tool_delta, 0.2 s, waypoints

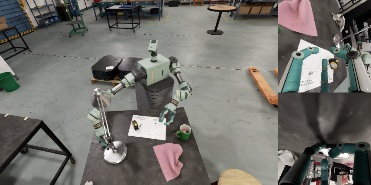R -308 952 507, 29 83 -48, 95 -19 24, 12, tips 0 -4 148, 17 9 109, -17 10 109. L 122 838 613, -59 50 -63, -34 -87 -37, 35, tips 0 26 147, 22 -13 147, -22 -13 147. Camera 1819, -4 66 75, 100 6 0

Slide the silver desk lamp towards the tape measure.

R483538523495501492497t500506498i500500499m500500500 L501499500499500499499t500499500i500500500m500500500
